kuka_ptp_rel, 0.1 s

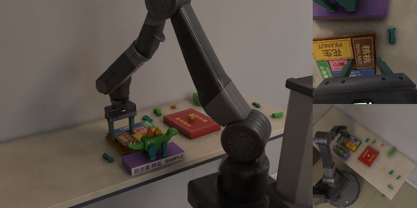R joints -36 41 91 0 48 29, 484 231 898, 0 0 -100, -14 99 0, 71. Torso joints 460. Base. Camera -535 548 1457, 84 -38 -38, -42 -91 -2

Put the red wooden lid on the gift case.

GRIP(72.0)
